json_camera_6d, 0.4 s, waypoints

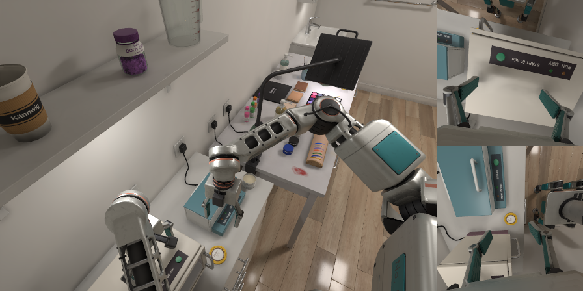R 12 244 800, -1 78 63, 94 23 -26, 94. L -192 334 700, 2 71 70, -49 62 -62, 144. Camera 946, -2 -71 -70
{"right": {"position": [0.012, 0.244, 0.800], "rotation": [0.348, -0.586, 0.732, 0.937, 0.229, -0.262], "gripper": 0.094}, "left": {"position": [-0.192, 0.334, 0.700], "rotation": [0.870, 0.334, -0.361, -0.492, 0.616, -0.615], "gripper": 0.144}}

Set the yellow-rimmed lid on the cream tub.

{"right": {"position": [-0.006, 0.342, 0.852], "rotation": [0.027, -0.565, 0.825, 1.000, 0.004, -0.030], "gripper": 0.094}, "left": {"position": [-0.192, 0.334, 0.700], "rotation": [0.870, 0.334, -0.362, -0.492, 0.616, -0.615], "gripper": 0.144}}
